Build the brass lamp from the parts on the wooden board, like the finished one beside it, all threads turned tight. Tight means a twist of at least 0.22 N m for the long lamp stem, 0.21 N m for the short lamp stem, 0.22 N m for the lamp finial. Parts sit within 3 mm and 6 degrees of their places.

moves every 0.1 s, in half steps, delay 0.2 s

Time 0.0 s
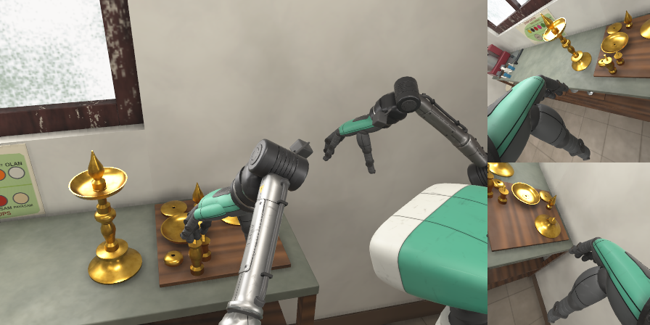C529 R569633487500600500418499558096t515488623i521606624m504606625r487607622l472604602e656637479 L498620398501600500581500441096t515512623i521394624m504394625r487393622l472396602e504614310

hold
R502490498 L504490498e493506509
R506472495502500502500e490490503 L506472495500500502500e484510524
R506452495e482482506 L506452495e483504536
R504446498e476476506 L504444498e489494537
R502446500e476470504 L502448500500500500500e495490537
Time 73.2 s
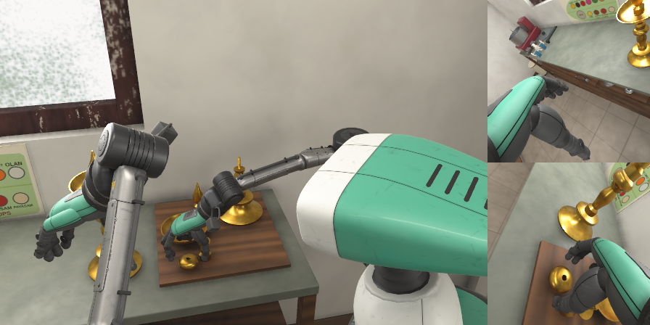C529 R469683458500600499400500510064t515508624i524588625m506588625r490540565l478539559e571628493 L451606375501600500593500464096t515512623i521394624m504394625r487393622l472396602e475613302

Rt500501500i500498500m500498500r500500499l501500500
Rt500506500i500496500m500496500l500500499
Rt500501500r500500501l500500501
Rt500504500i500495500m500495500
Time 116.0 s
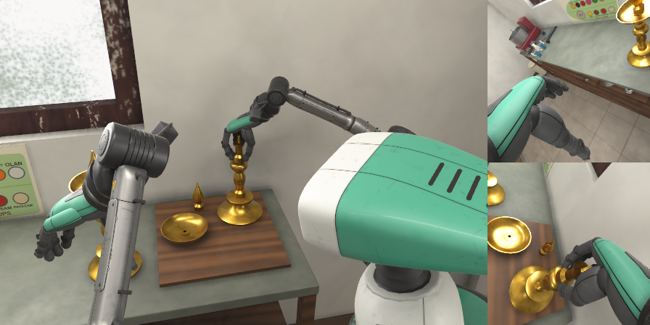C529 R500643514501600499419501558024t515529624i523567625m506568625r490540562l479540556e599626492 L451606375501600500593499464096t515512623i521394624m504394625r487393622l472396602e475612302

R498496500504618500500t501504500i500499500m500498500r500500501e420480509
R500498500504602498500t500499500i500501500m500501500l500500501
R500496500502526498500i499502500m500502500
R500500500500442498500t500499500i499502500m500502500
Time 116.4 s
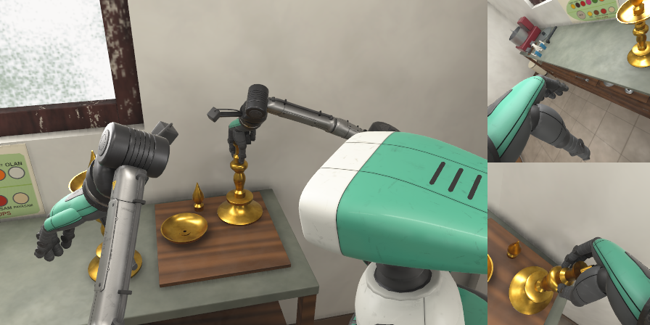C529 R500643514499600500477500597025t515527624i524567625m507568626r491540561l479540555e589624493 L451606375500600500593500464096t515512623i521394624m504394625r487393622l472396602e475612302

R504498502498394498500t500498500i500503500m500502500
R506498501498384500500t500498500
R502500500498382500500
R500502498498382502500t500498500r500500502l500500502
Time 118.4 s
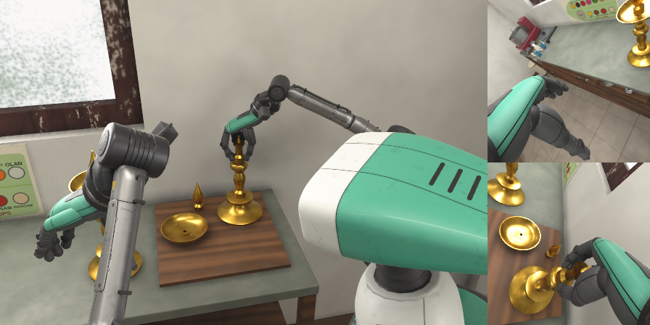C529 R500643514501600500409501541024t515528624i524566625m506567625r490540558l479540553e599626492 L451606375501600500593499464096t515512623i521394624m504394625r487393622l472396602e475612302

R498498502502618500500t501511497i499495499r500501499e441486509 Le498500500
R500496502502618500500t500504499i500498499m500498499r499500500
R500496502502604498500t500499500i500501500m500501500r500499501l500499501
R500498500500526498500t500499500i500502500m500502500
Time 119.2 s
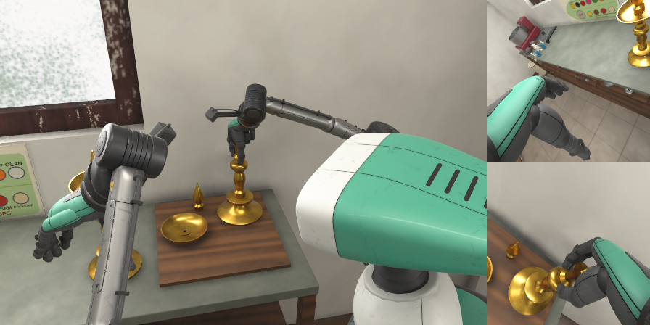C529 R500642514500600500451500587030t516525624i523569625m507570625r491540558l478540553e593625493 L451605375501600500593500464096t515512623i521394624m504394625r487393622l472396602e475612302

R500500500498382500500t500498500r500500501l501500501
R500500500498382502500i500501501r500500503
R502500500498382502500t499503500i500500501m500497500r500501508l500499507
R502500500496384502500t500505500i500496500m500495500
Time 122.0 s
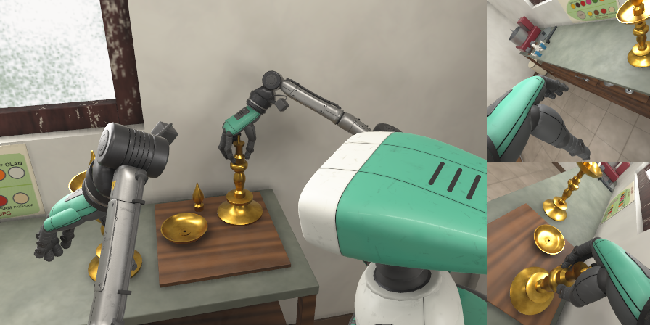C529 R500643515501600500406501465026t516525624i523566625m506567625r490540566l479539560e592625493 L451606376501600500593499464096t515512623i521394624m504394625r487393622l472396602e475612302

R500498498502616502500i499494499m500494498r500500497l501500497
R498498500502616500500t503514496i499492498m500492497r500500497
R498498500502616500500t503513497r500500497l501501497
R498498500502616500500r500500497
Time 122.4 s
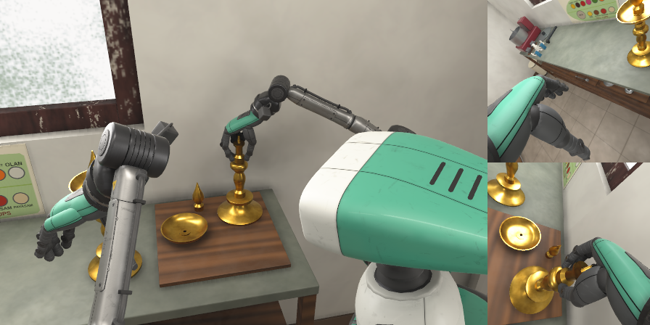C529 R501643514501600500409501541023t515528624i524566625m506567625r490540562l479539557e600626491 L451605375501600500593500464096t515512623i521394624m504394625r487393622l472396602e475612302

R498498500502618500500t502510498i499495499m499494498l500500499e439486509 Le498500500
R498496500502618500500t500504499i500498499m500498499r500500501l500499501
R500496500502602498500t500500499i500501500m500501500
R500498500502526498500t500499500i500502500m500502500
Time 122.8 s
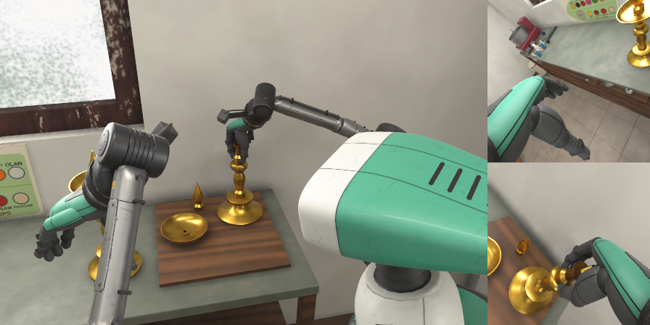C529 R500643514500600499458501591024t515527624i524566625m506567625r490540560l479539555e593625493 L451606375500600500593500464096t515512623i521394624m504394625r487393622l472396602e475612302

R502498500500442498500t501499500i500502500m500502500
R504498500498394500500t501498500i500503500m500502500
R504500500498384500500
R502500500498382500500
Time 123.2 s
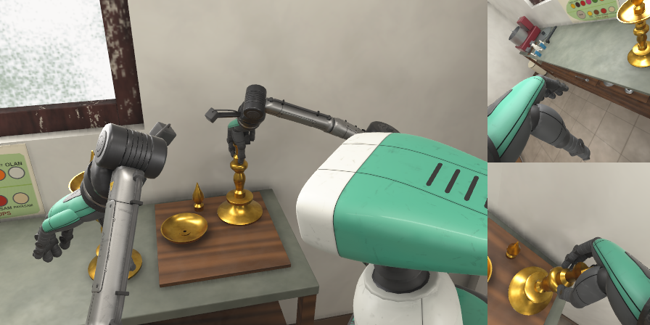C529 R500643514501600500451500587029t515525624i524568625m506570625r491540561l479539556e592625493 L451605375501600500593500464096t515512623i521394624m504394625r487393622l472396602e475612302

R500500500498382500500t500499500i500501500m500501500r500500501l500500501
R500498500498382502500t500499500i500501500r500500502l500500502
R502500500496382502500t500502500i500499500m500498500r499500504l500500504
R502498500496382502500t500504500i500496500m500495500
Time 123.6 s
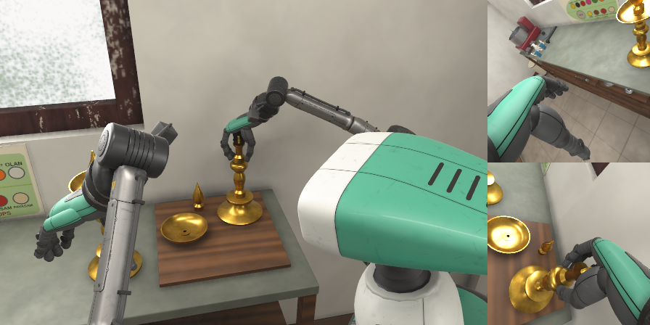C529 R500643514502600500406501533032t515524624i524570625m506571625r491540562l479539556e599626492 L451606375501600500593499464096t515512623i521394624m504394625r487393622l472396602e475612302

R500498500498390502500r500500502e439488509
R498498498498430502500t500499500i500501500m500501500
R500498498500472502500t500504499i499500500m500499499l500500499
R502500500t499511497i499497499m500496498r500500497l501500497
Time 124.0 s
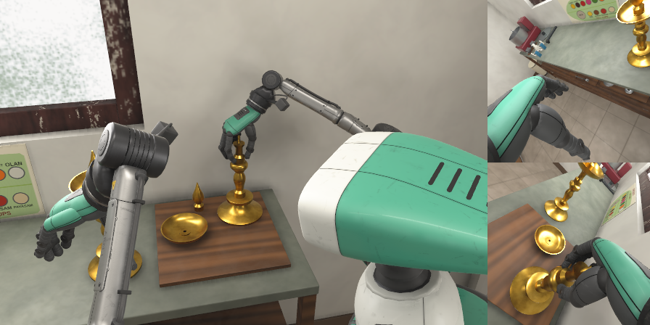C529 R501643514501600500410501457027t516526624i524567625m506568625r490540566l479539560e591625493 L451606376500600500593500464096t515512623i521394624m504394625r487393622l472396602e475612302

R500498500500500500500t500515497i499494499m500494498
Rt500508499i500498500m500496499r500500497l501501497
R498498500500504500500t500511497i500496499m500494498r500500497l501500497
R498500498500526500500t500517495i499493498m499491497r500500497l500500498
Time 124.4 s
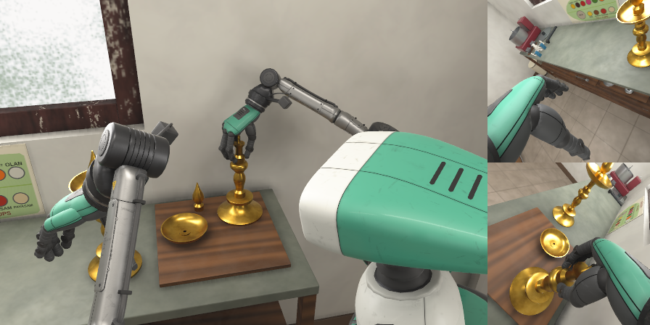C529 R501643514500600500412500452024t517528624i523566625m506568625r490540563l479539557e589625493 L451606375500600500593500464096t515512623i521394624m504394625r487393622l472396602e475612302

R500500498500550500500t500520494i499492498m499490497r500500497l500500498
R500500498502562500500r500500497l500500498
R498500500502564500500t501518495i499494499l500501498
R498500500500564500500t502514496i500496499m500492498r500501498l500501498
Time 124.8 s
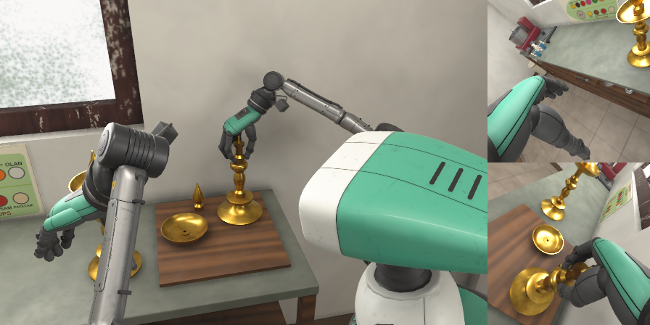C529 R501643514500600500404500473023t515528624i523565625m506567625r490540559l479539554e593625493 L451605375501600500593500464096t515512623i521394624m504394625r487393622l472396602e475612302

R498500500500564500500m500493498
R498500500502566500500r499501499l500501499
R498500500502566500500t502516495i499495498m500492497r499501499
R498500500500564500500t501515496i499495499l500501499
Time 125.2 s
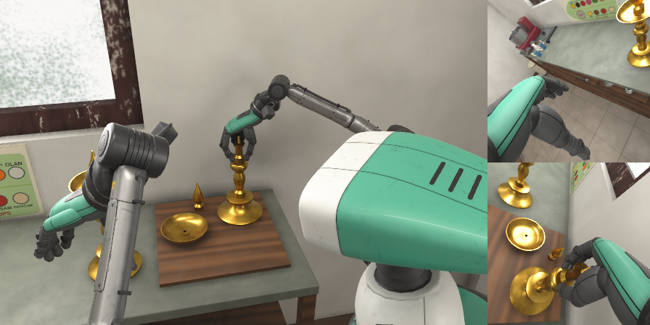C529 R500643514500600500403500524023t516528624i524565625m506567625r490541557l479540552e600626491 L451606375501600500593499464096t515512623i521394624m504394625r487393622l472396602e475612302

R498500502500564500500r500502499
R498500502500564500500
R500500502500564500500t502517495i499494498
R500500502500564498500t502520494i499493498m500491497
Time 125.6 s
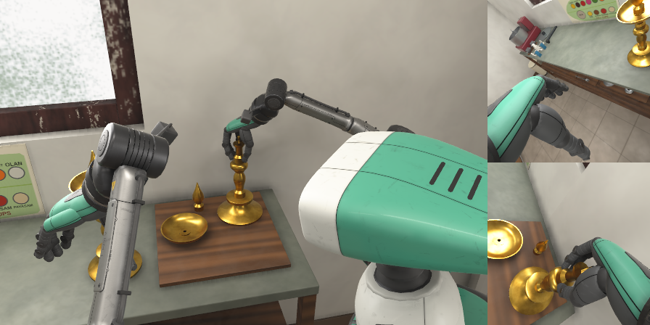C529 R500643514500600500423500564023t516528624i524565625m506567625r490542556l478541551e598626492 L451606375501600500593500464096t515512623i521394624m504394625r487393622l472396602e475612302

R500500502500566498500t502517495i499494498m500492497e460488506 Le498500500
R500500500502566500500t501515496i499496499
R500498500502564500500t501511497i499497499m499494498
R500500502500564498500t500504499i500499499m500498499
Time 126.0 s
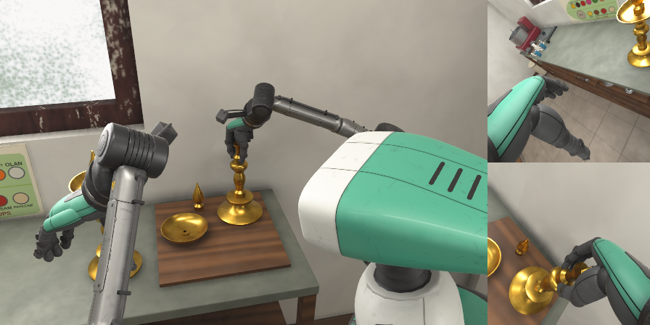C529 R500643514500600500455500589023t516528624i524565625m507567625r490543556l478541551e593625493 L451606375501600500593500464096t515512623i521394624m504394625r487393622l472396602e475612302

R500498502500552498500t500499500i501500500m500501500
R500498500500492500500t500499500i500501500
R502500498498428500500t500499500i500502500m500502500
R504500498498392500500t500498500i500503500m500502500
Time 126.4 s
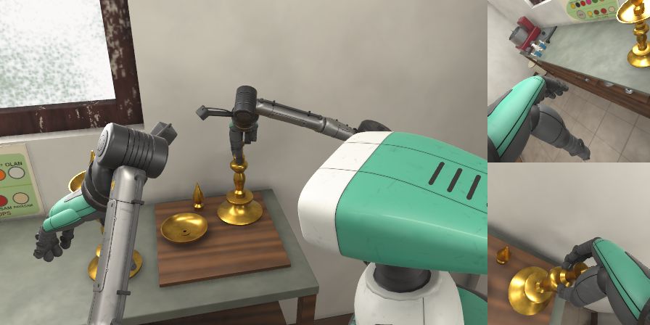C529 R499643515501600500486500599026t516526624i524566625m507568625r490543556l478541551e584623493 L451606375501600500593499464096t515512623i521394624m504394625r487393622l472396602e475612302

R504500498498382500500t499498500i500503500m500503500
R502500498498380502500
R502500498498382502500t500498500i500502500r500498503l501498502
R502498500498382504500t499499500i500502501r500498506l501498505
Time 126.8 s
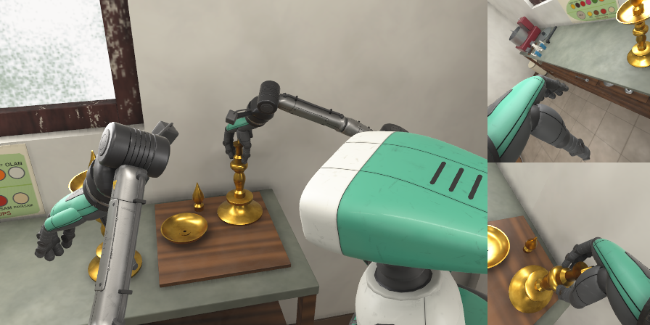C529 R500643514502600499420502560032t516524624i524569625m507571625r490543556l478541551e598626492 L451605375501600500593500464096t515512623i521394624m504394625r487393622l472396602e475612302

R502496500498382504500t499503500i500499501m500497500r500498509l501498508
R500498500498382504500t499505500i500496500m500495500
R500498500498390502500i500495500r500500504e438488507 Le498500500
R500498500498430502500t500501500i500495500m500501500
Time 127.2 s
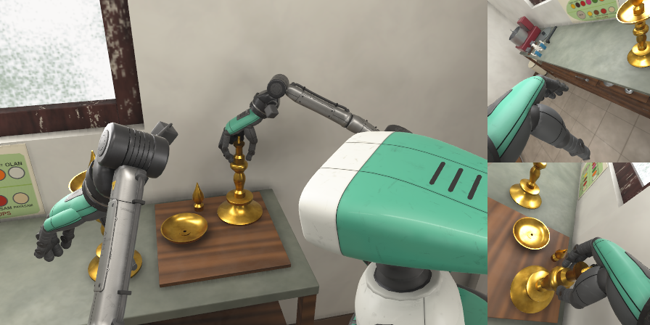C529 R501643514501600500402501482028t515525624i524569625m506569625r490540565l479539558e595626492 L451605375500600500593500464096t515512623i521394624m504394625r487393622l472396602e475612302

R500496498498472502500t500499500i500495500m500501500
Rt500506499i499498499m500497499
Rt501515496i499496498m500492498r500500497l500501498
R500498500502504500500t502518495i499495498m500492497l500500497
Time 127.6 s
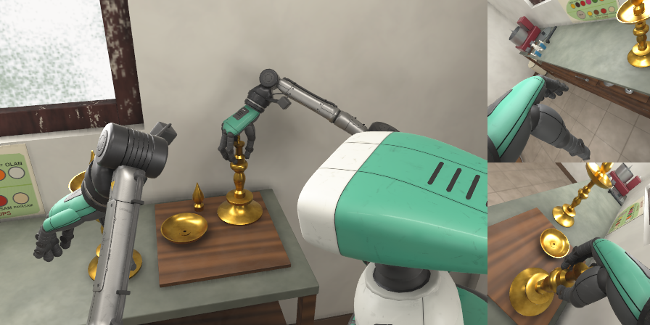C529 R501643514500600499412500452027t515525624i524565625m506569625r490540566l479539559e589624493 L451606375501600500593499464096t515512623i521394624m504394625r487393622l472396602e475612302

R500498500502526500500r500500497l501500497
R500498500502548500500i499494499m499492498r500500497l501501498
R500498500500562500500r500500497l501501498
R498498500500564500500t500515496r500500497l500500498
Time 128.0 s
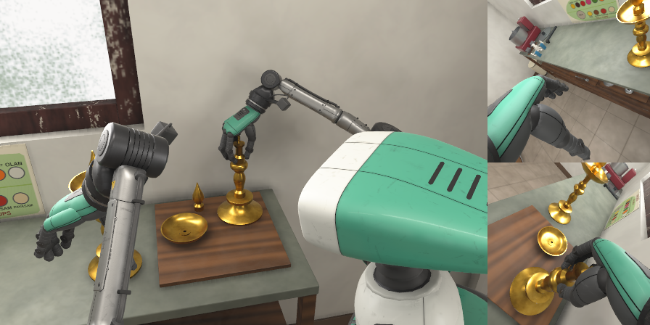C529 R501643514501600500407501463024t516527624i524565625m507568625r490540563l479539556e591625493 L451606376501600500593499464096t515512623i521394624m504394625r487393622l472396602e475612302

R498498500500564500500i499494498r500500497l500500498
R498498500502564500500
R500498500502566500500r500501497l500501498
R500498500500566500500
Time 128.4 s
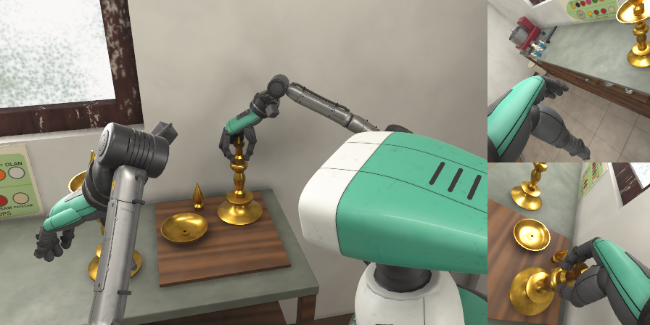C529 R500643514500600500400500507024t516527624i524564625m506567625r490540559l479540553e598626492 L451606375501600500593499464096t515512623i521394624m504394625r487393622l472396602e475612302

R500498500500564500500
R500498500500564500500m500492497r499501499l500501499
R500498502502566500500t502517496m500491497
R500498502502566498500t504519495i498493498m500490496r500501499
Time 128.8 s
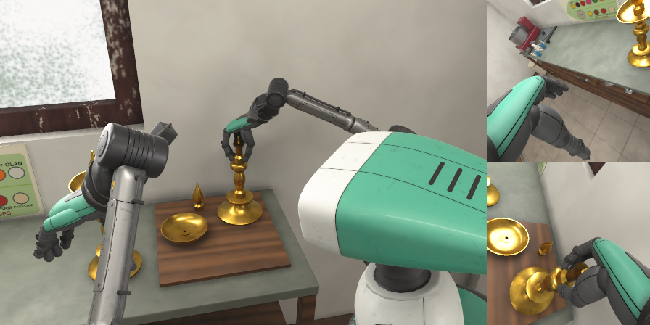C529 R500643514500600500413500550024t514527624i524564625m506568625r490541557l479541552e600626491 L451606375501600500593499464096t515512623i521394624m504394625r487393622l472396602e475612302

R500498502500566498500t506521494i498492498m500489496r500501499
R498498502500562500500t507523493i498491497
R500498502502548500500e470490503 Le498500500
R502500500500480500500m499489496r500501500
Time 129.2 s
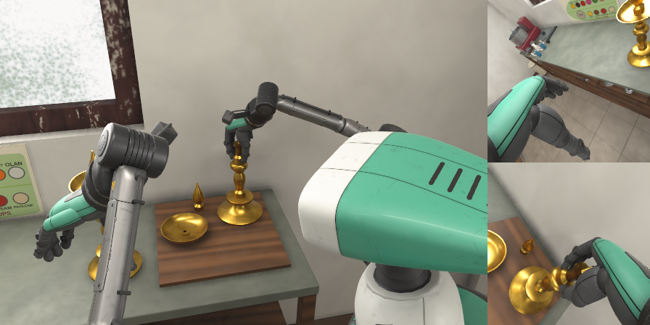C529 R500643514500600500449500586023t512528624i524563625m507567625r490543556l478542551e593625493 L451606375501600500593499464096t515512623i521394624m504394625r487393622l472396602e475612302

hold
hold
hold
hold
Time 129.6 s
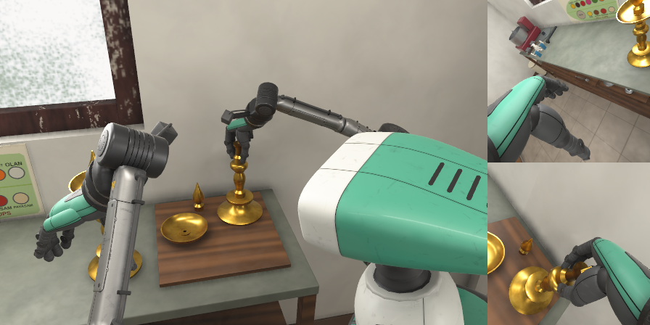C529 R500643514500600500442500581023t515528624i524565625m506567625r490543556l478542551e595625492 L452605375500600500593500464096t515512623i521394624m504394625r487393622l472396602e475612302

Rt502512497i499495499m500494498
R500498502500496500500t500501500i500499500m500499500
R500498502500474500500t500499500i500501500m500501500
R502500502500448500500t500499500i500502500m500502500
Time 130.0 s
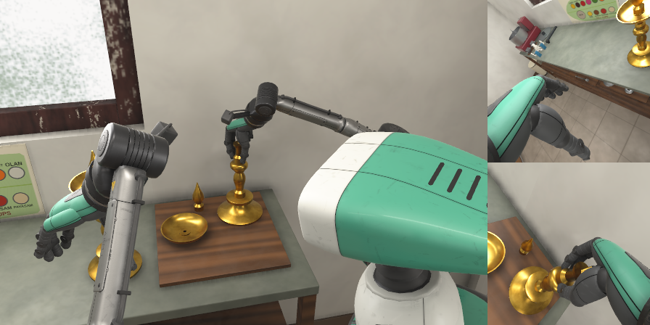C529 R500643514500600500441500581024t515527624i524565625m506567625r490543556l478542551e595625492 L451606375501600500593500464096t515512623i521394624m504394625r487393622l472396602e475612302

R502500500498434500500t500499500i500502500m500503500
R502500500498436500500t499499500i500503500m500503500
R500500500500458502500t499497500i500503500m500503500
Rr500499502l500499501
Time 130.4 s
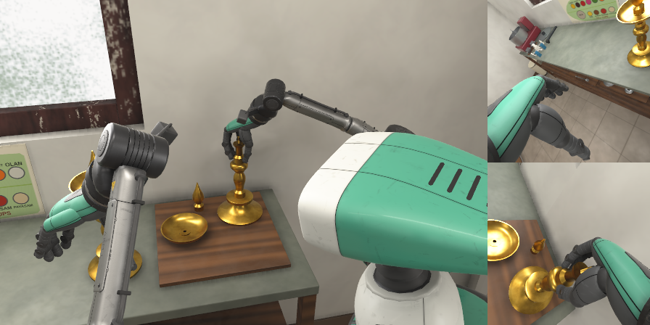C529 R500643514501600500414501551029t516524625i524568625m506570625r490543556l478542551e599626492 L451606375501600500593500464096t515512623i521394624m504394625r487393622l472396602e475612302

Rr500498503l500499503
Ri500501500r500497504l500499503
Rt500505500i500498500m500497500r500498508l501498507
R502498500500504500500t500507500i500496500m500494500
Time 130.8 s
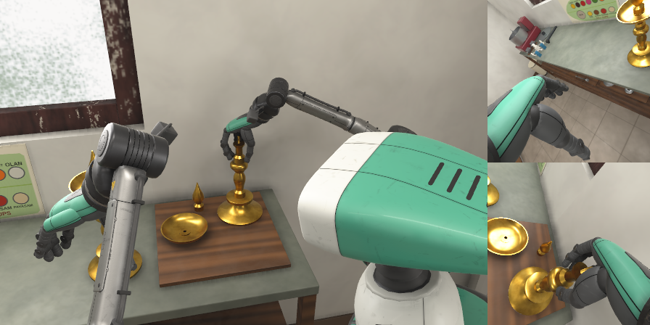C529 R500643514500600500411500545034t515522625i524571625m506572626r490541559l478540554e600626491 L451606375501600500593499464096t515512623i521394624m504394625r487393622l472396602e475612302

R502498500500508500500i500496500
Rt500501500i500496501m500494500
R500498500500504500500i500495500m500499499
R500498498500512500500t501513496i499495498m499494497r500500499l500501499
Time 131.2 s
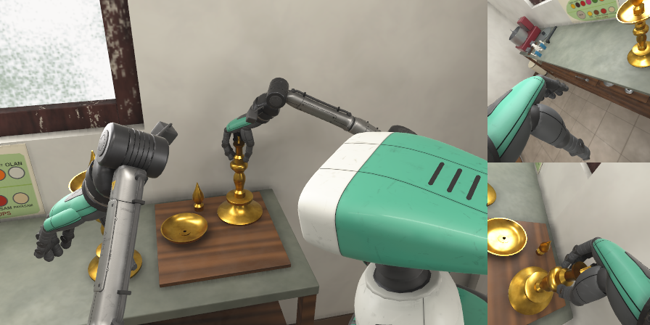C529 R500643515500600500412500548026t515526625i524567625m507568626r490540566l479539559e600626491 L451606375501600500593499464096t515512623i521394624m504394625r487393622l472396602e475612302

R500500498500522500500t503526491i498491496m499489495r500500497l500500498
R500498498500526500500t503527491i498491497m499488496l501500497
R500496498500528500500t503524493r500500497l501501497
R498498498500528500500t503525491i498490497m500487495r500500497l501501497
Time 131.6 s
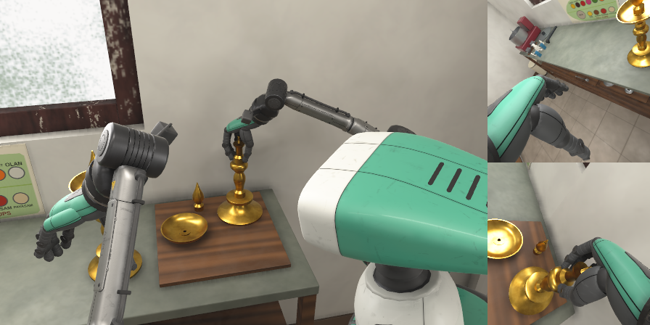C529 R500643514500600500418500557023t514528624i524565625m506567625r490540564l479539558e599626492 L451606375501600500593499464096t515512623i521394624m504394625r487393622l472396602e475612302

R498498498500528500500t504526490i498489496m500486494r500500497
R498498500500528500500t504529489i498487496m500485494r500500497l500500498
R498498500500528500500t505532487i498486495m500483493r500501497l500500498
R498496500500528500500m500484493l500500498
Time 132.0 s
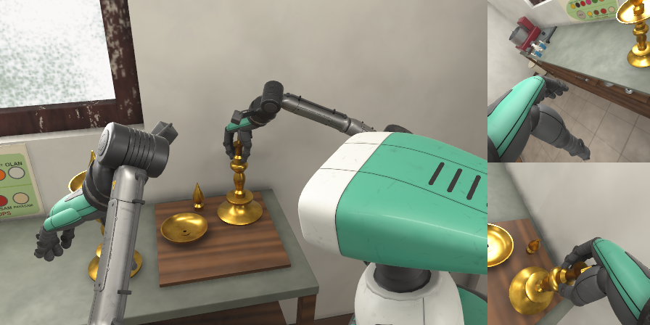C529 R500643514500600500432500574022t514528624i524565625m506567625r490540560l479540554e597626492 L451606376500600500593500464096t515512623i521394624m504394625r487393622l472396602e475612302

R498496500500528498500i498487496r500501498l500501498
R498496500500528498500
R498496500500526500500
R498496498502518500500r499501499l500501499
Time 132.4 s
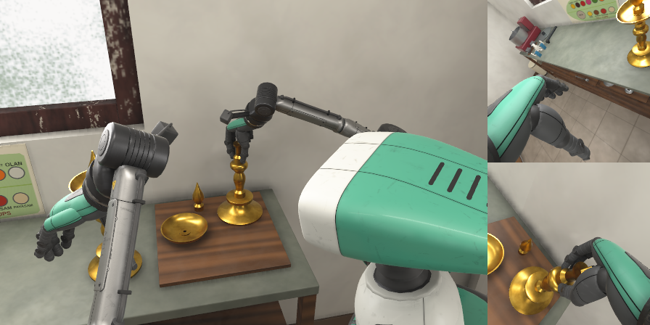C529 R500643514500600499448501586022t514529624i524565625m506567625r491541557l479541552e593625493 L451606376500600500593500464096t515512623i521394624m504394625r487393622l472396602e475612302

hold
hold
R500496500t504524492i498490497m499487496r500501500
R502496500498494500500t501509498i499497499m500496499
